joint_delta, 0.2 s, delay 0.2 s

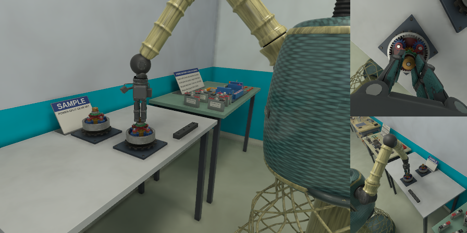R joints 142 7 12 112 -24 -32 14, 694 -161 151, 2 1 -100, 20 -98 0, 26. Torso joints 635. Base. Camera 386 744 483, 15 -93 -33, -98 -17 3

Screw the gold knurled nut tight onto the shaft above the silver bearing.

R505481485502542508564490 B500500500
